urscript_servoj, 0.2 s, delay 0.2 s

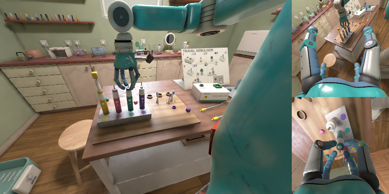R joints 53 62 -56 109 77 -90 -21, 424 -291 172, -1 0 -100, 22 97 0, 29, tips 0 -21 123, 21 0 123, 0 21 123, -21 0 123. L joints 33 50 -2 121 -73 74 -89, 398 173 420, 14 -91 -40, -86 -31 40, 126, tips 0 73 123, 73 0 123, 0 -73 123, -73 0 123. Torso joints 535. Base. Head -49 33. Camera 135 -67 350, 55 -63 -55, -75 -66 0
servoj([0.9274, 1.0773, -0.9718, 1.9111, 1.3526, -1.5689, -0.3743]) # right
rq_move(196) # right
set_thumb([0.000, -0.021, 0.123]) # right
set_index([0.021, 0.000, 0.123]) # right
set_middle([0.000, 0.021, 0.123]) # right
set_ring([-0.021, 0.000, 0.123]) # right
servoj([0.5837, 0.8683, -0.0263, 2.1059, -1.2686, 1.2999, -1.5582]) # left
rq_move(0) # left
set_thumb([0.000, 0.073, 0.123]) # left
set_index([0.073, 0.000, 0.123]) # left
set_middle([0.000, -0.073, 0.123]) # left
set_ring([-0.073, 0.000, 0.123]) # left
set_torso([0.535])
set_base([0.000, 0.000, 0.0000])
set_head([-0.8538, 0.5770])

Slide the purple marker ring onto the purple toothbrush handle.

servoj([0.9252, 1.2281, -0.8960, 2.0233, 1.4575, -1.5985, -0.4806]) # right
rq_move(195) # right
set_thumb([0.000, -0.022, 0.123]) # right
set_middle([0.000, 0.022, 0.123]) # right
set_ring([-0.022, 0.000, 0.123]) # right
servoj([0.5846, 0.8684, -0.0271, 2.1087, -1.2701, 1.2989, -1.5553]) # left
set_base([0.000, 0.000, -0.0004])
set_head([-0.8510, 0.5759])
